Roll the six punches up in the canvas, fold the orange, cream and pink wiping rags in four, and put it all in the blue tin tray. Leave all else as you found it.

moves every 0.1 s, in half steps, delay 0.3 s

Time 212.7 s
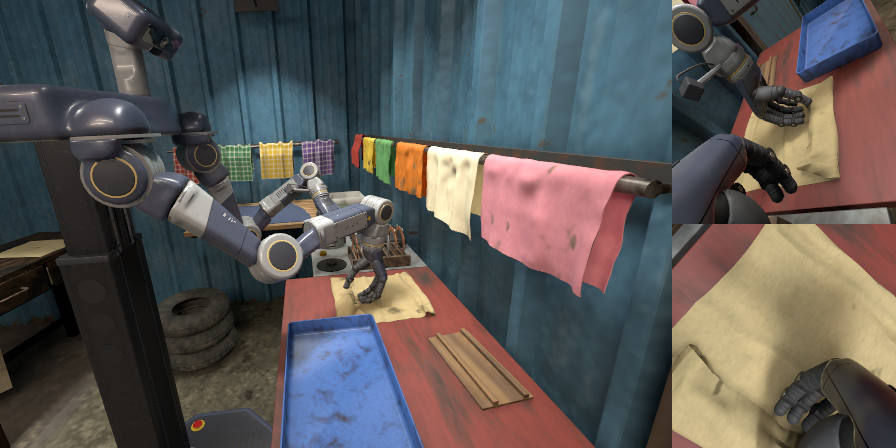C516 R511606449432573492573568509038t515521624i521573625m504575625r487574622l472576610e469560398 L492586501505600493447509584030t515476624i524431625m506430625r490460566l478461560e419581513

R489480496504500468500t501493500i500506500m500505500r500506500l500506500
R489482496504500470500t501500500i499500500m500501500r501500500l500502500
R486484497504500470500t500494500i500506500m500506500r500506500l500505500
R487486495504500468500t500499500i500501500m500501500r500500499l500502500
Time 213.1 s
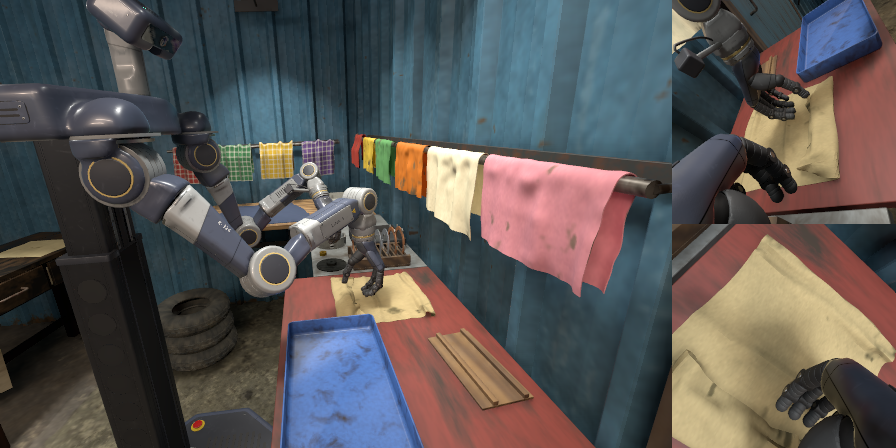C516 R511601449449586494585551510048t515516624i521578625m504579626r487579622l472581610e465565392 L492586501505600493447509584030t515476624i524431625m506430625r490460566l478461560e419581513

R485486495504500468500t500494500i500505500m500505500r500505500l501503500
R480488496502500470500t500499500i501500500m500500499r500501500
R476490497502500470500t500495500i500504500m500504500r500505500l500503499
R472492496504500468500t500499500i500501500m500501500r500501500l500501500
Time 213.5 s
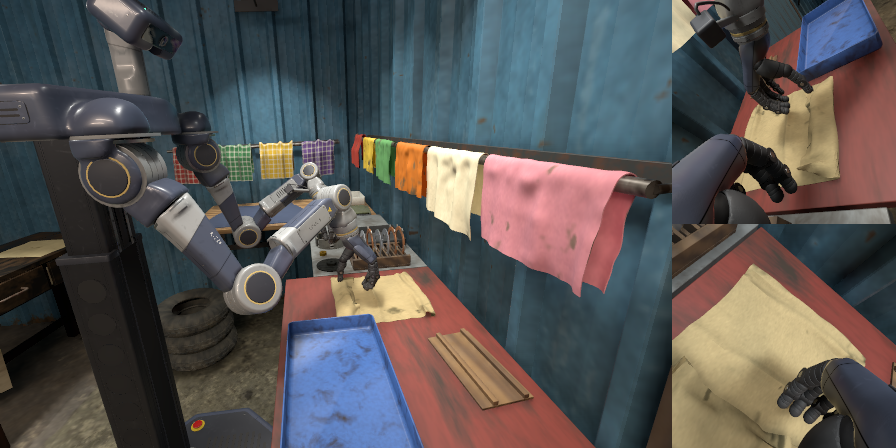C516 R510598448471596497595529512056t515512625i521582625m504583626r487583622l472586610e458572387 L492586501505600493447509584030t515476624i524431625m506430625r490460566l478461560e419581513

R469492494504500468500t500496500i500504500m500504500r500504500l500503499
R464492495504500470500t500499500i500501500m500501500r500501500l500501500e440528482
R462494494502500470500t500497500i500503500m500503500r500503500l500502499e434526485
R463496492502500470500t500499500i500501500m500501500r500501500l500501500e416528489
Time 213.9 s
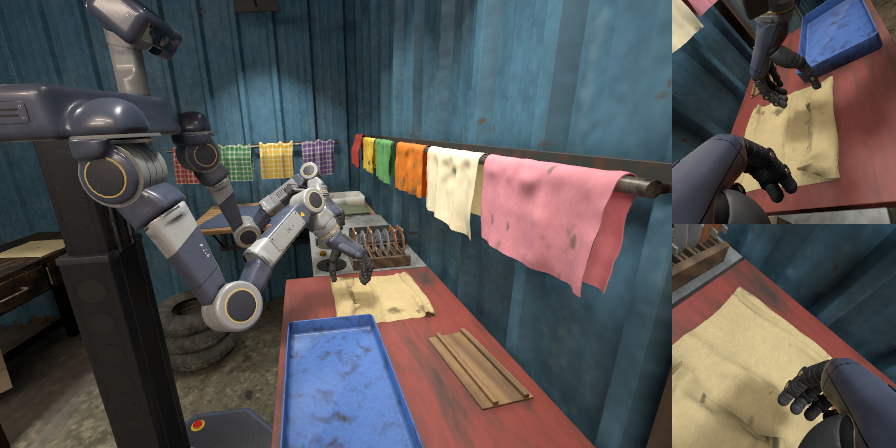C516 R506596448495600499599505512062t515508625i521585625m504585625r487586621l472589609e448578383 L492586501505600493447509584030t515476624i524431625m506430625r490460566l478461560e419581513

R464496495504500470500t500498500i500502500m500502500r500502500l500502499e403526497
R466496495503500474500t500498500
R474498497502500480500l500502499
R482500496501500486500i500501500l500501500
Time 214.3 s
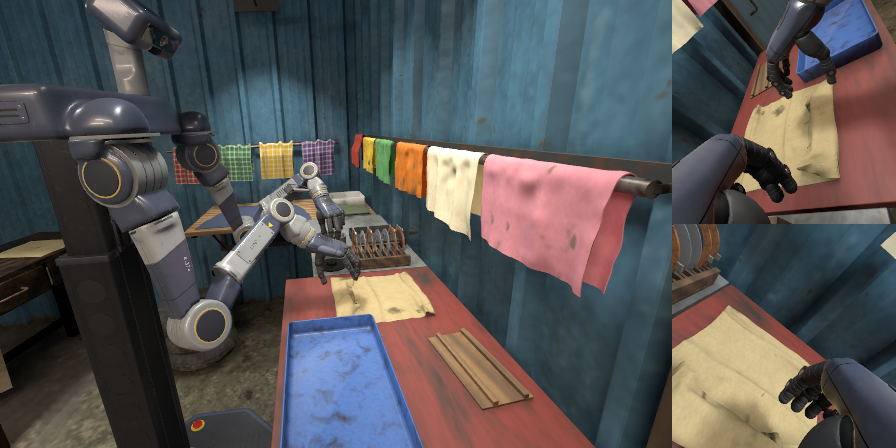C516 R498594447521598502597479512067t515506625i521588625m504588625r487589622l473589609e426586380 L492586501505600493447509584030t515476624i524431625m506430625r490460566l478461560e419581513

R490500498
R496500499500500498500
hold
hold
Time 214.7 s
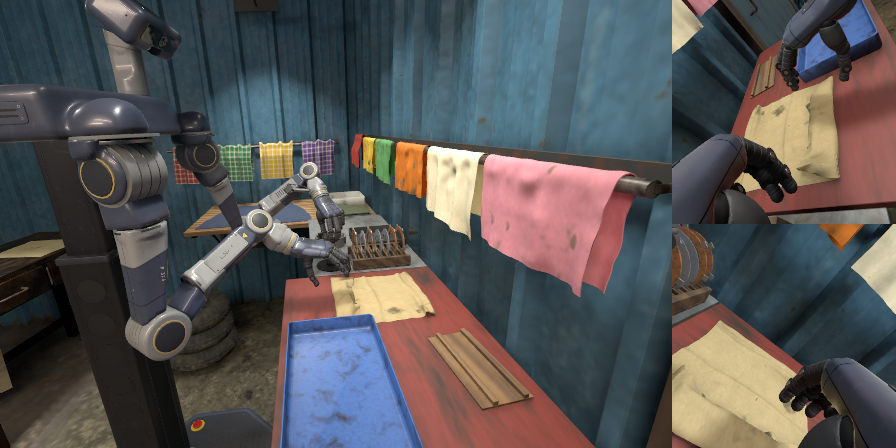C516 R494594446534594504593466511069t515504625i521589625m504589625r487589621l473592608e411588382 L492586501505600493447509584030t515476624i524431625m506430625r490460566l478461560e420581513

hold
hold
Rt501500500i500501500
Rt519510501i500511498m500506501r500501500
Rt546535493i502530491m500520501r499512499l498504499
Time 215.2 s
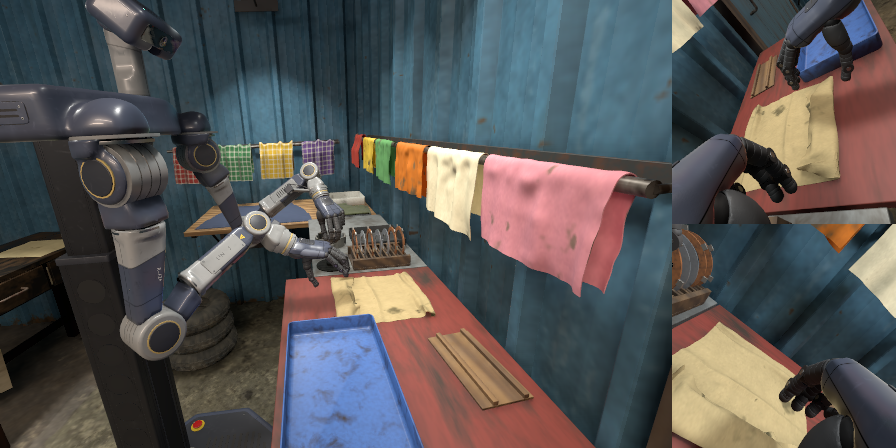C516 R494594447534594504593466511070t515504625i521589625m504589625r487589621l473591609e411588382 L492586501505600493447509584030t515476624i524431625m506430625r490460566l478461560e420581513

Rt555560476i504543481m500542493r498526497l495512494
Rt534575458i505542474m500549483r496543485l490524485
Rt496570455i504524481m501537482r496537482l489529478
Rt482544470i502510490m501518487l492519484
Rt488518486i501503496m500510491r499510491l496510490
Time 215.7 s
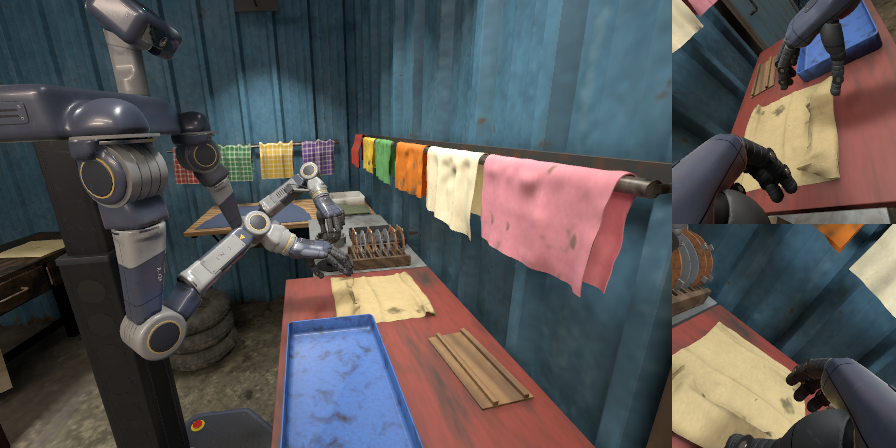C516 R494594447534594504593466511065t560534619i523618617m504611626r487602621l471594607e411588382 L492586501505600493447509584030t515476624i524431625m506430625r490460566l478461560e420581513

Rt493506496m500507493r499507493
R496500497t496503499l499502497
R495506497500500498500t496502501r500504496l500502497
R492512498501500496500t498500502l500501498
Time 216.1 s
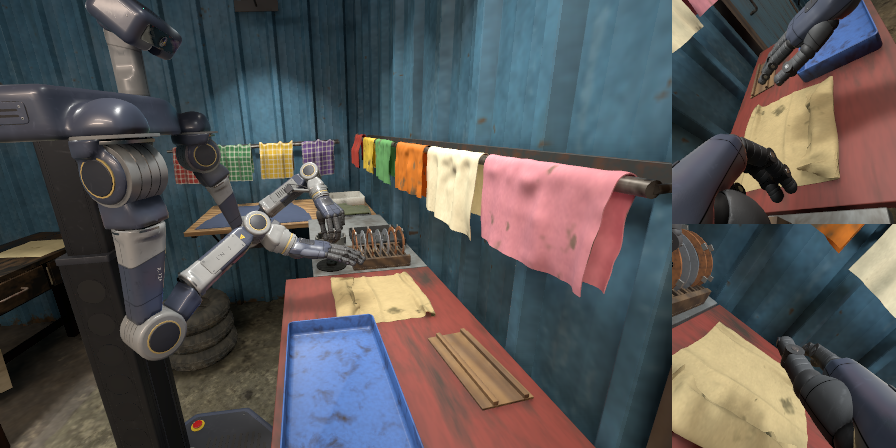C516 R494594447534594504593466511029t559602575i527642598m505648607r483639603l461620588e411588382 L492586501505600493447509584030t515476624i524431625m506430625r490460566l478461560e420581513

R488524500502500492500t499500500
R484534499500500490500t501500500
R478544500500500488500t500500499
R475548501503500486500e412474519
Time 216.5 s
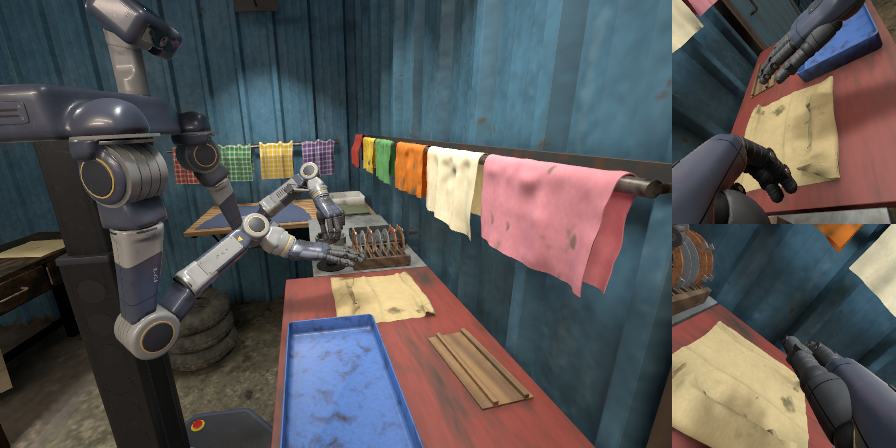C516 R493596447536593504592464511030t556604575i527643597m504653602r482645597l461621588e401587385 L492586501505600493447509584030t515476624i524431625m506430625r490460566l478461560e420581513

R475552501503500484500
R478552500501500484500
R480554500501500486500
R484552501502500490500
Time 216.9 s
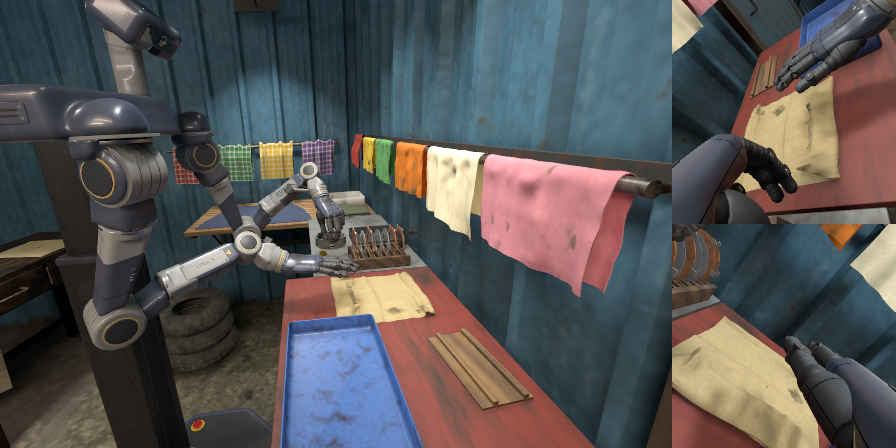C516 R490604447543590505589456511029t556604574i527643597m504653602r482645597l461621588e387583388 L492586501505600493447509584030t515476624i524431625m506430625r490460566l478461560e420581513

R492546500501498494500
R500538498
R506522499
R508508500
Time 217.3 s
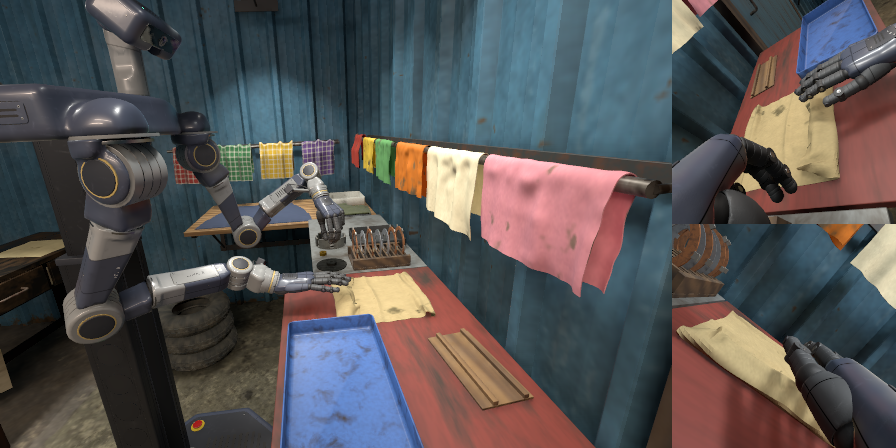C516 R486616447552585506585448510029t556604574i527643597m504653602r482645597l461621588e379580387 L492586501505600493447509584030t515476624i524431625m506430625r490460566l478461560e420581513

R504502499
hold
hold
hold
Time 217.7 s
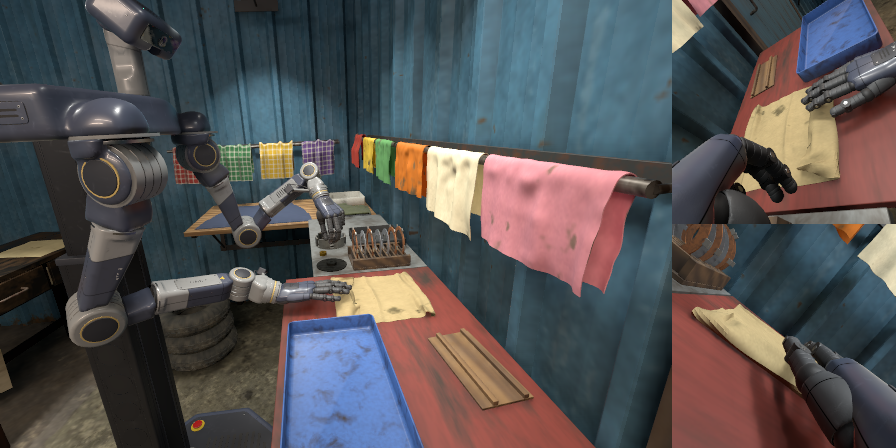C516 R487621447553585507584447511029t556604574i527643597m504653602r482645597l461621588e381581386 L492586501505600493447509584030t515476624i524431625m506430625r490460566l478461560e420581513

R498500500
R498502500
R500506498
R500508498
R498506500
R498504500
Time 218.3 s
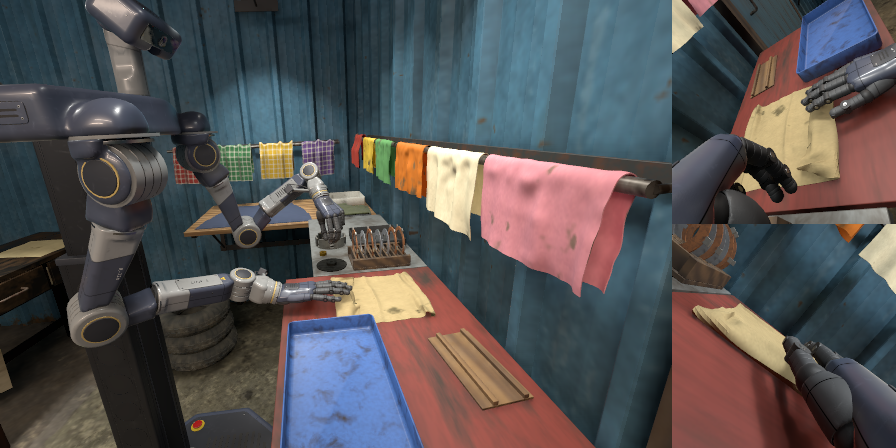C516 R487622447553585507584447511029t556604574i527643597m504653602r482645597l461621588e382581386 L492586501505600493447509584030t515476624i524431625m506430625r490460566l478461560e420581513

hold
R498500498
hold
hold
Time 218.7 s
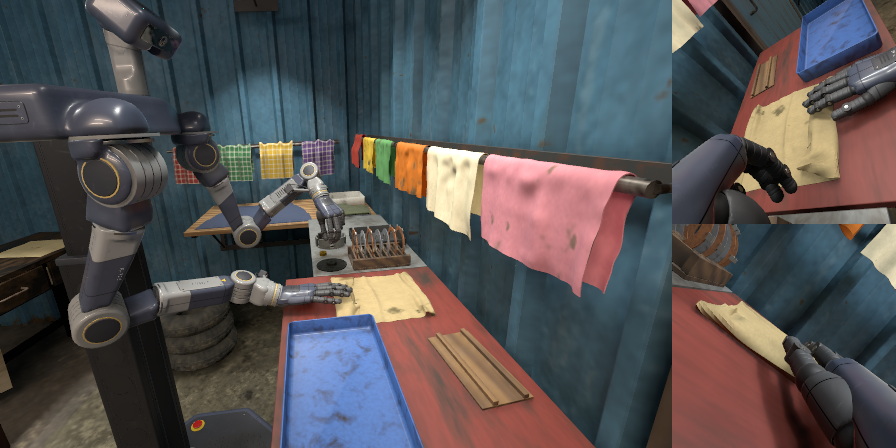C516 R487623448553585507584447511029t556604574i527643597m504653602r482645597l461621588e382582386 L492586501505600493447509584030t515476624i524431625m506430625r490460566l478461560e420581513

hold
R498498500500500502500
R498498500499500504500
R498498498499500506500e496498511
R496500497500502508500
R496498499500502508500
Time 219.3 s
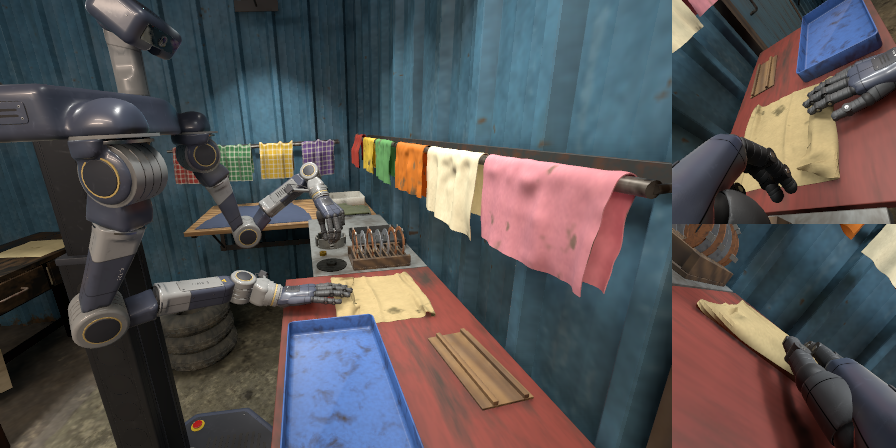C516 R487624447552585506584447511029t556604574i527643597m504653602r482645597l461621588e382582386 L492586501505600493447509584030t515476624i524431625m506430625r490460566l478461560e420581513

R496498499498500508500
R498498498498500508500
hold
R498500500500500502500
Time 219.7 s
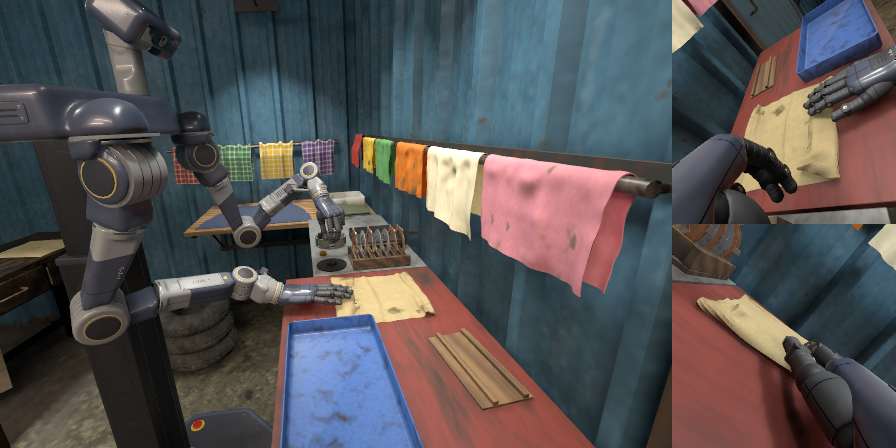C516 R486624447548588506587452510029t556604574i527643597m504653602r482645597l461621588e382581388 L492586501505600493447509584030t515476624i524431625m506430625r490460566l478461560e420581513

R498500498
hold
hold
Rl499502497
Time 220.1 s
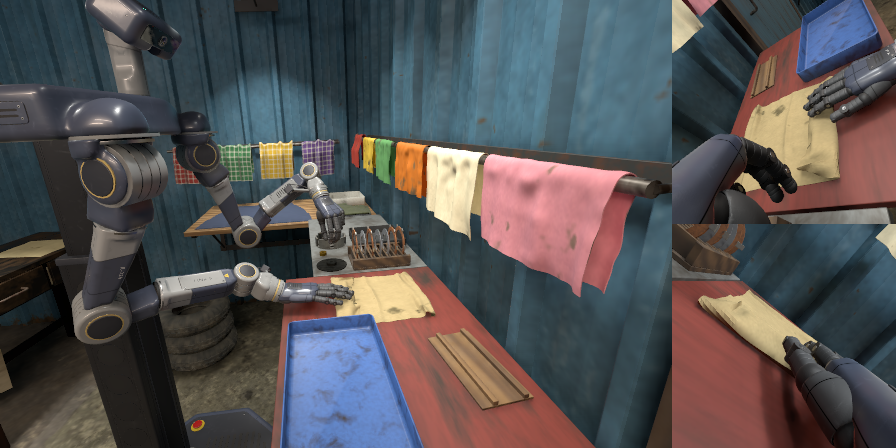C516 R486624447544590505589456511029t556604574i527643597m504653602r482645597l461621587e382581389 L492586501505600493447509584030t515476624i524431625m506430625r490460566l478461560e420581513

hold
R498500500
R498502500l500502498
R500504498
hold
Rl500502498
hold
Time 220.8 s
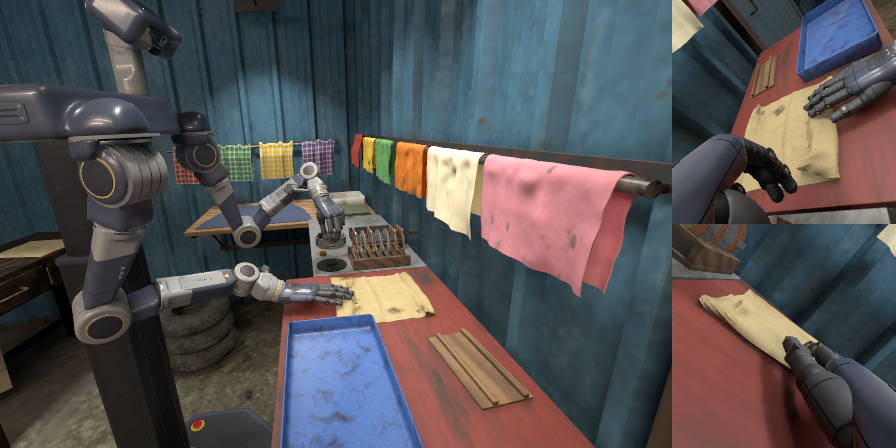C516 R486624447544590505589456511030t556604574i527643597m504653602r482645597l460622587e382582389 L492586501505600493447509584030t515476624i524431625m506430625r490460566l478461560e420581513

Ri499500501
hold
hold
Ri500500499
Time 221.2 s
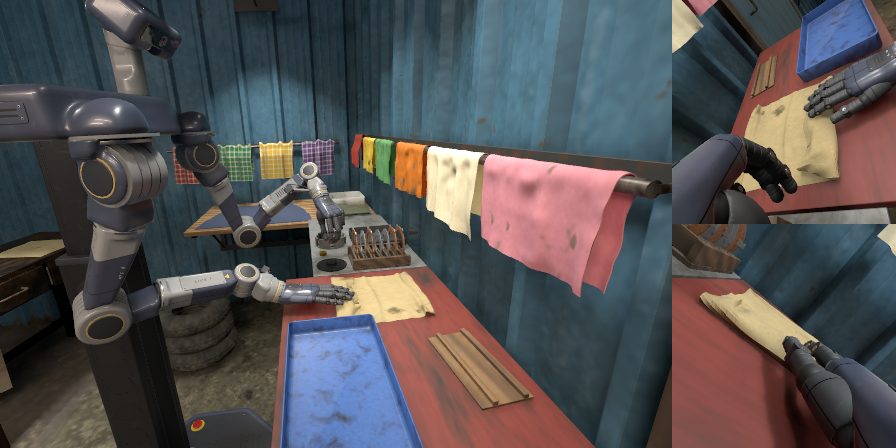C516 R486624447544590505589456511030t556604574i527644596m504653602r483645597l460623585e382582389 L492586501505600493447509584030t515476624i524431625m506430625r490460566l478461560e420581513

R500500500
hold
R502500498
R504500499
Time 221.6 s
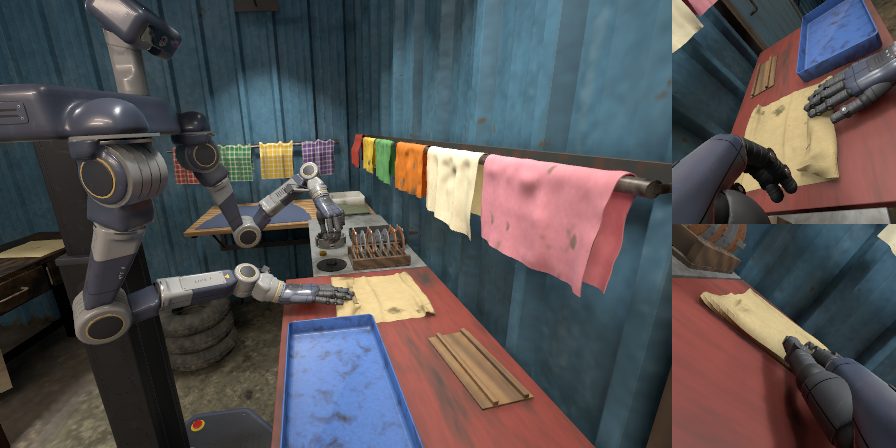C516 R487624447544590505589456511030t556604574i526644597m504653602r482645597l460623585e382582389 L492586501505600493447509584030t515476624i524431625m506430625r490460566l478461560e420581513

R508502500
R510502500i501501497
R510500500i501501497
R510500500i501502496
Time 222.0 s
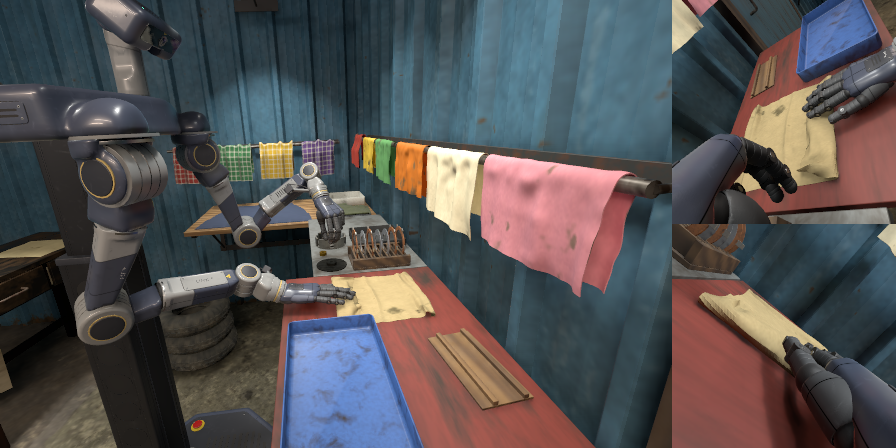C516 R488624448544590505589455511029t556604574i526643598m504653602r482645597l460623585e383582389 L492586501505600493447509584030t515476624i524431625m506430625r490460566l478461560e420581513

R510500500i501503494
R508500500i501504493
R508500500i501505491
Ri500502496
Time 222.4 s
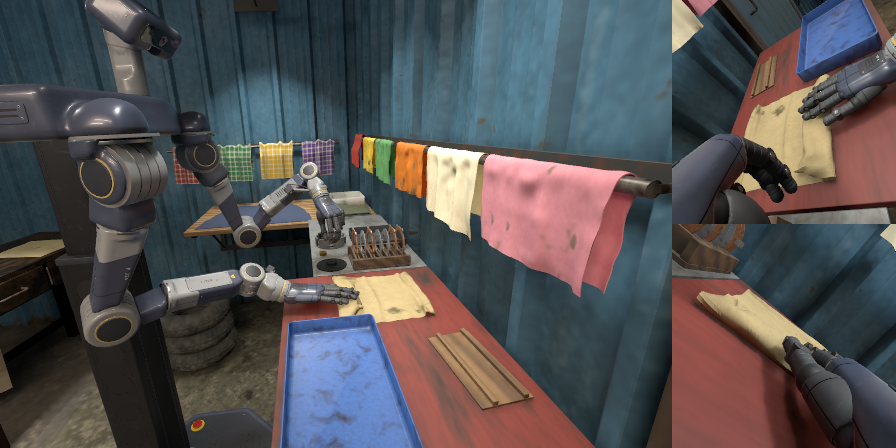C516 R490624448544590505589456511030t556604574i527644597m504653602r482645597l460623585e387583389 L492586501505600493447509584030t515476624i524431625m506430625r490460566l478461560e420581513

R502498500i500500499
Ri499499501
hold
hold
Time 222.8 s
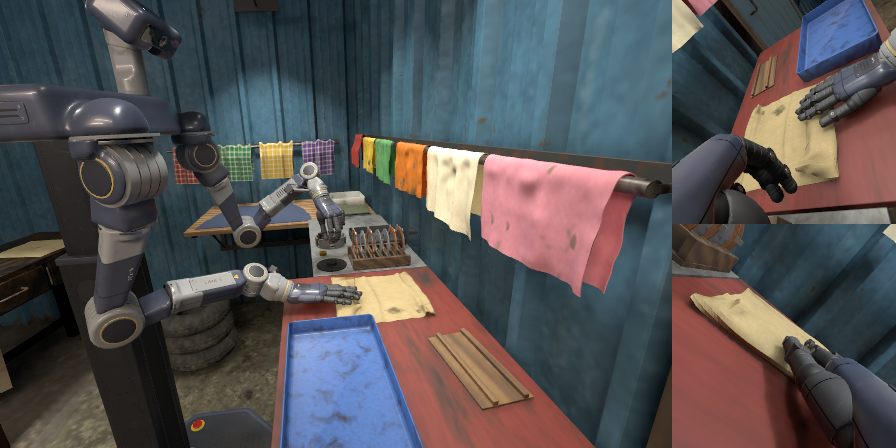C516 R492625448544590505589456511031t556604574i527645595m504653602r482645597l460623585e388584388 L492586501505600493447509584030t515476624i524431625m506430625r490460566l478461560e420581513

Ri500501498
R498498498
R498490498
R498480500
R500464500
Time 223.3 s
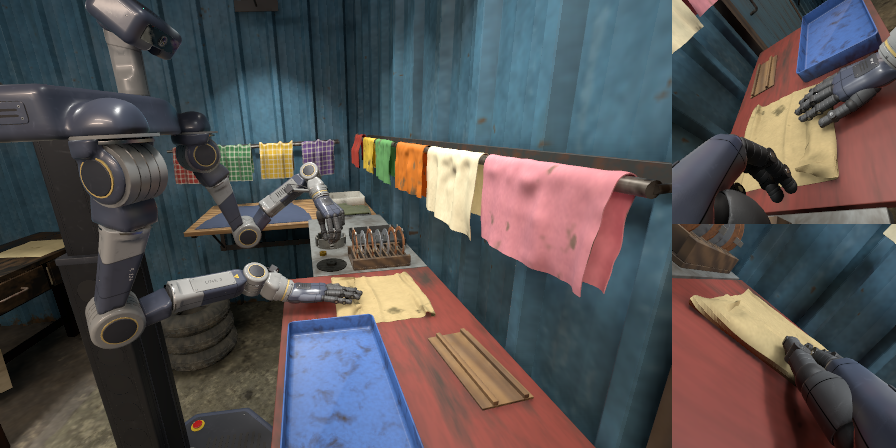C516 R492624448544590505589456511029t556604574i526643598m504653602r482645597l460623585e389584388 L492586501505600493447509584030t515476624i524431625m506430625r490460566l478461560e420581513

R507452497502498502500
R518444489501498504500i500502497
R527442485498496508500
R537446481498494512500
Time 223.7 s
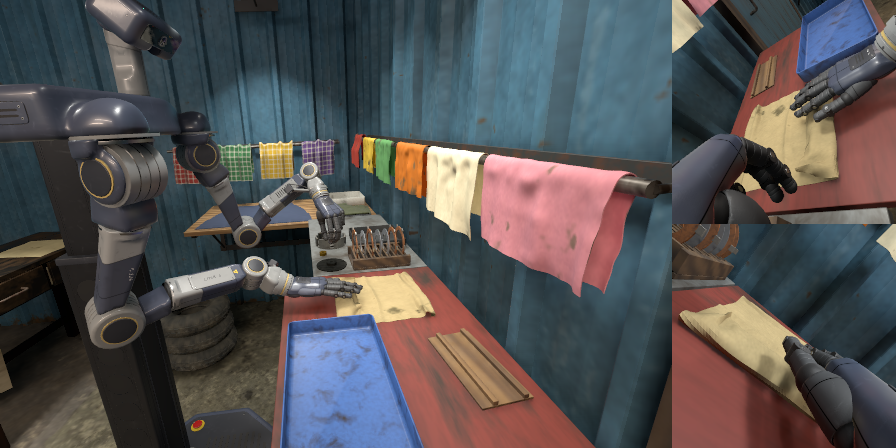C516 R492619448544590505589456511029t556604574i526642599m504653602r482645597l460623585e388584388 L492586501505600493447509584030t515476624i524431625m506430625r490460566l478461560e420581513

R541450478498494512500
R544450476497492514500
R541452478499492514500
R537458481500494512500
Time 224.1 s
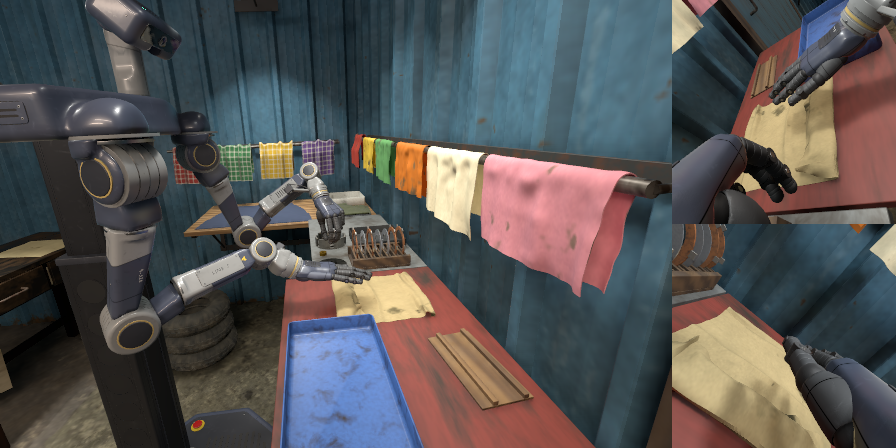C516 R500606444536593505592463515028t556604574i526641600m504653602r482645597l460623585e401587385 L492586501505600493447509584030t515476624i524431625m506430625r490460566l478461560e420581513

R529466486498494510500
R518474489499496506500
R509484494
hold
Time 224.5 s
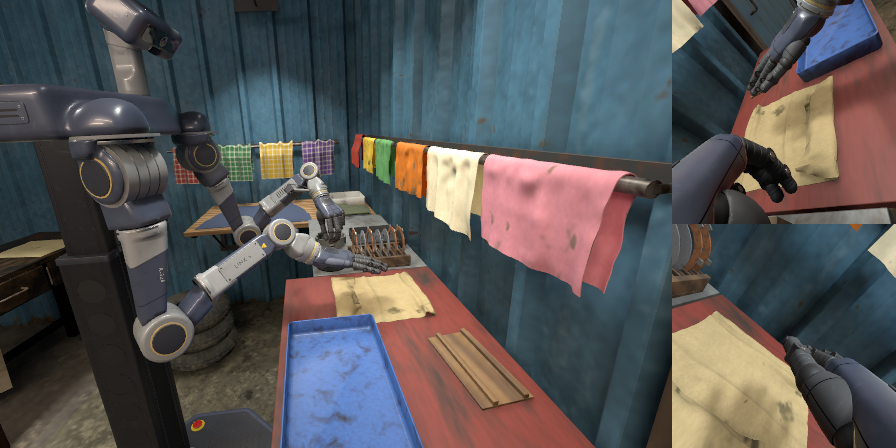C516 R508598441528596505594472520028t556604574i526641600m504653602r482645597l460623585e416587381 L492586501505600493447509584030t515476624i524431625m506430625r490460566l478461560e419581513

R500498498500500500500
hold
hold
hold
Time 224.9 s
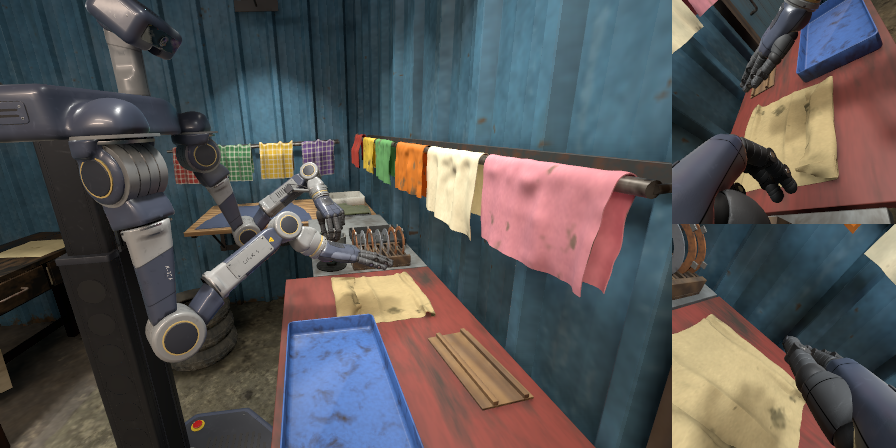C516 R510595440526596505594474522028t556604574i526641600m504653602r482645597l460623585e423586379 L492586501505600493447509584030t515476624i524431625m506430625r490460566l478461560e419581513

Ri500500499
Rt507496503i500497503m500499501r500499501
Rt522473517i499487512m501490509r500483514l500496504
Rt518443536i499480516m501478517r503439523l504466519
Rt488418546i498474517m502463520r506404495l514428507
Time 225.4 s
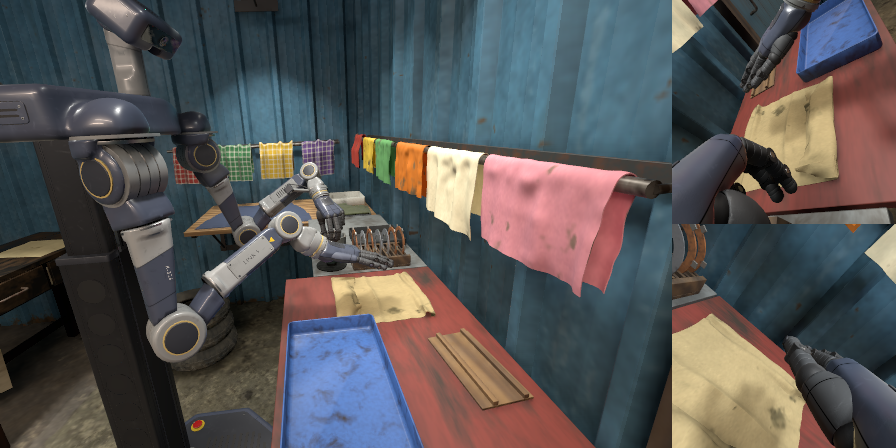C516 R510595440526596505594474522028t556604574i526640601m504653602r482645597l460623585e423586379 L492586501505600493447509584030t515476624i524431625m506430625r490460566l478461560e419581513

Rt442409534i499479512m501464514r507418458l517423475
Rt446440517i499487506r501456448l510451456
Rt461465500r500490472
Rt485487497r501499493l504500487
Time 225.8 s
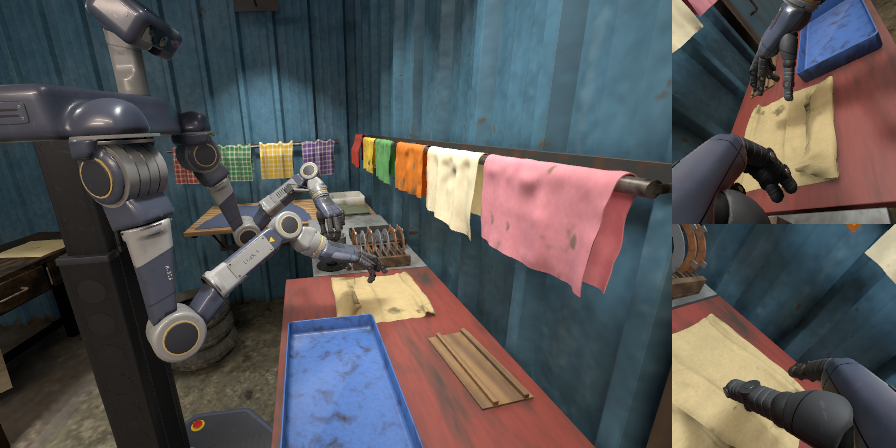C516 R510595440526596505594474522076t555523623i524611622m506617624r489549598l472553594e423586379 L492586501505600493447509584030t515476624i524431625m506430625r490460566l478461560e419581513

Ri500499500m500498500r501500496l501501496
R500500498 L501500496500498500500
R505500497500498502500t499502501i500498501m500497500r500500497 L504500493500496500500t500501500i500499500m500499500
R513500495499498504500 L511500488500490500500
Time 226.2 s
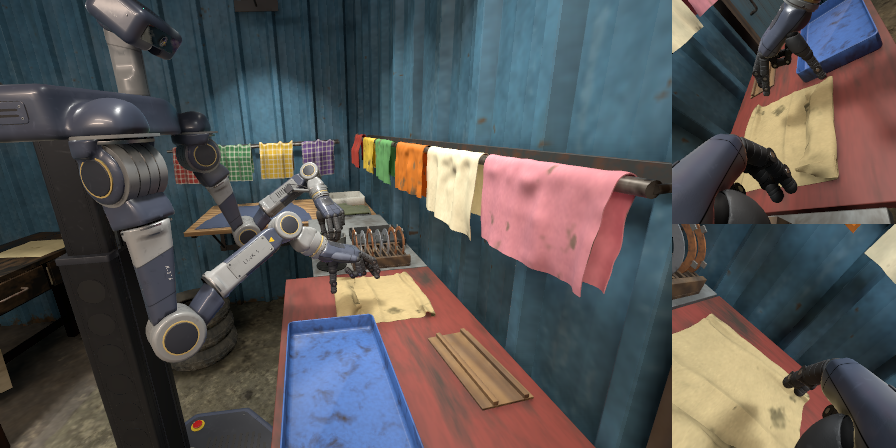C516 R510595440526596505594474522096t516488623i524606624m506607625r490540569l478539561e423586379 L492586501505600493447509584030t515476624i524431625m506430625r490460566l478461560e419581513

R522498490499498506500t500503501i500496501m500497500 L518502483500482500500t501502500i500498500m500499500
R529498489498496508500t500507502i500493502m500496501e548486483 L524504480500478500500m500499500
R533498490498496508500t500503500i500499500m500498500e551484482 L529504477502474500500t500502500i500498500m500498500
R535498489498496508500t500505501i500499500m500498500 L531506476502474498500
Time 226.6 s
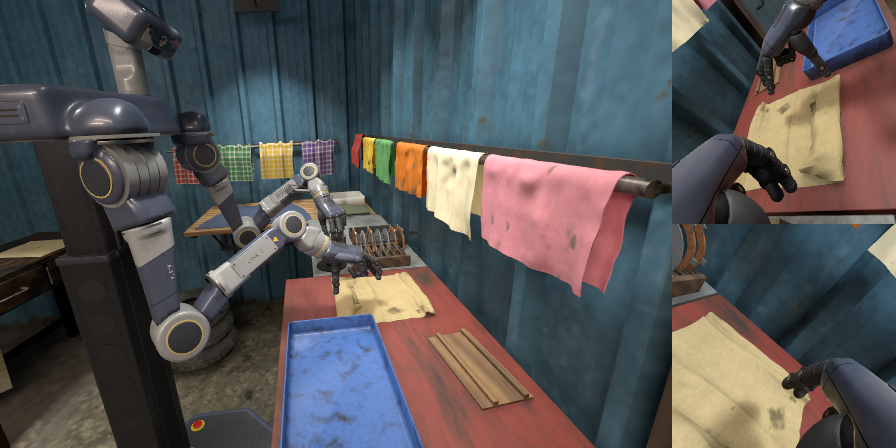C516 R512595439524597505594476523096t515490624i524604625m506604625r490540566l478539560e426586378 L494586499505600493442509581031t514476624i524430625m506429625r490460566l478461560e420581513

R535498491498496508500t500515502i500493501m500492500r500501498l501500498 L533508476500474498500t500502500i500498500m500498500
R535496491499498506500t500503500i500496500m500495500r500501500l501500500 L535508477500474500500
R535498491499498506500t500501499i500497499m500495500r500500501 L537508477500474500500t500502500i500498500m500498500
R536498493499496506500i500500499m500497500r500500501l500500501 L541508480500474500500t500502500e512496500
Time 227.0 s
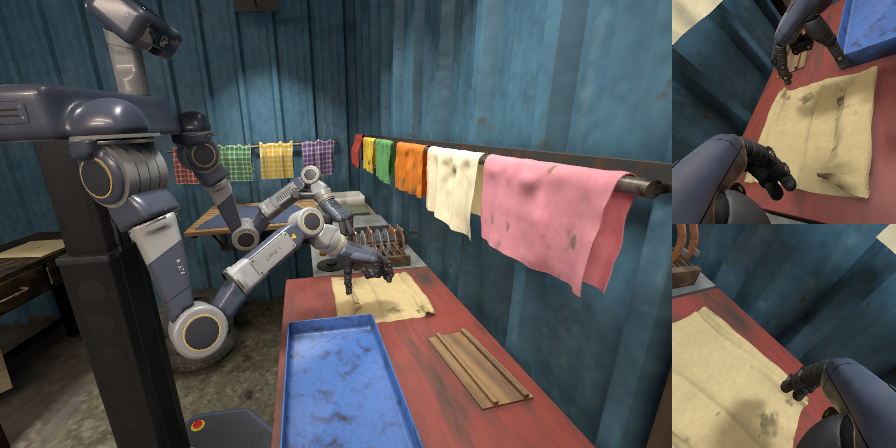C516 R520595437517598504595482526090t515496625i524600626m506601625r490540566l478539560e436583375 L501588494506600495428508569035t515478624i524428625m506428625r490460566l478461560e420582510

R538498493499496506500t500500499i500497500m500495500 L543510480502474500500t500503500i500498500m500498500
R538498493499498506500t500503500i500495500 L543510480502474500500t500502500
R538500495499498506500t500507501m500497500r500500499 L545512481500476500500t500502500i500498500m500498500
R538502495499498506500t500501500i500500499r500499500 L549514481500476500500t500502500
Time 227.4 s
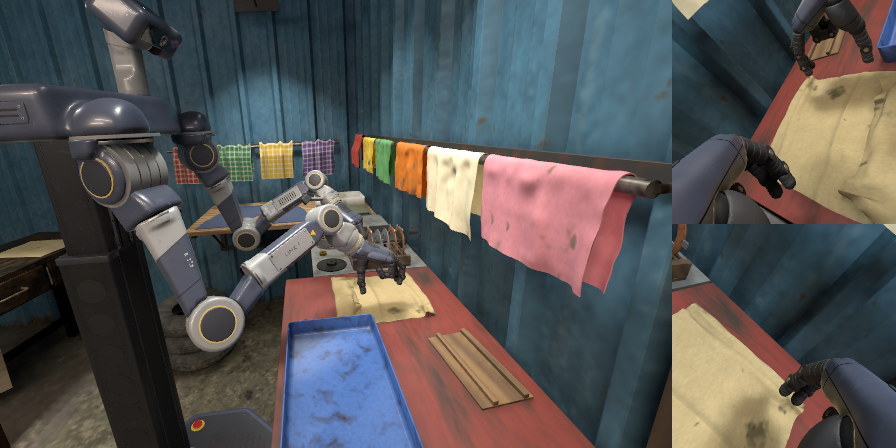C516 R528595435512599503595487528080t515499625i524595625m506594626r490540566l479539559e445579374 L510590490506600496415507553039t515480624i524426625m507426625r490460566l478461560e422582509

R538504495499498504500t500503500i500496500m500495500 L553514482502476500500t500502500i500498500m500498500
R538508495499498504500i500495500 L555516482502476502500t500502500i500498500m500498500
R538512495497498504500i500494501m500495500 L557518483502476502500t500502500m500498500
R537512497497498504500t500503500i500495500m500496500r500501500 L556518485502478500500t500503500i499498500m500498500
